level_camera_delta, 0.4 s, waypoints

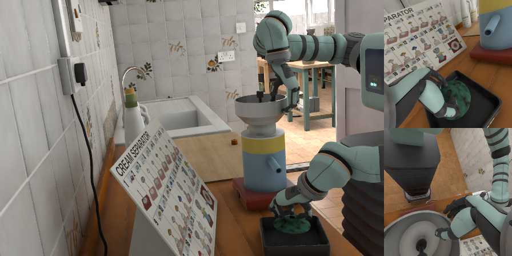R 221 210 1055, -30 86 41, 55 51 -66, 35, tips 13 15 105, 21 62 105, 5 62 105. L 189 438 830, 14 93 34, 95 -3 -31, 18, tips 14 -18 91, 14 -59 92, 5 -38 53. Base. Camera 502, -2 23 97, 100 10 0

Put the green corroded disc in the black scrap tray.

R511439500500500500499t500501500i500500500m500499500 L500500500499501500485t501490496i502512495m500500500 B500500500
